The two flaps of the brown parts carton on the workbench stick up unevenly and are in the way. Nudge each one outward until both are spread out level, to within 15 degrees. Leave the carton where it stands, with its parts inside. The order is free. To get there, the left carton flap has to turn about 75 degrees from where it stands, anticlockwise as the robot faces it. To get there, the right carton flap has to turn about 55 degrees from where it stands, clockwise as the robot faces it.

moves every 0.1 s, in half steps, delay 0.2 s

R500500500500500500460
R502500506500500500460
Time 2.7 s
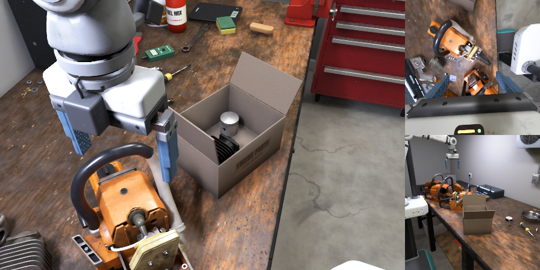C544 R473582315500600500593500464110e561514287

R507504515498502501460
R514508535497504502460
R520514555495508504460
R526518576492510506460
R531526590489512506460
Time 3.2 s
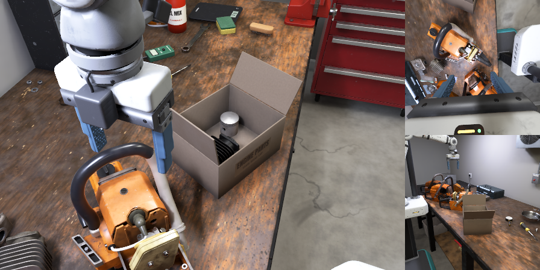C544 R475583322499600498592500461075e562514288

R534532597489514506460
R534536600492514506460
R533538598492514506460
R534540597490512507460
R533544596490512507460
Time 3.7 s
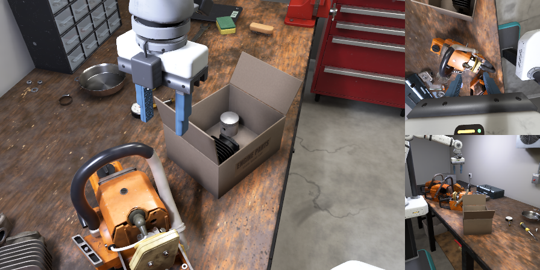C544 R484591345493599490587501451041e563515298

R532548594490514507500
R531552590492514506500
R531556590492514506500
R529562586492514506500
R529566584489514506500
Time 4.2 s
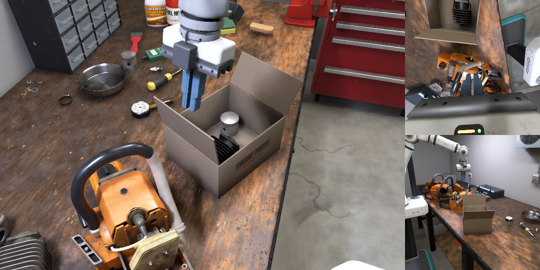C544 R492604368485597483581502441000e561520312

R527572578489512506500
R523578573490512507500
R518584559492514506500
R515584546492512506500
R509574528494510505500
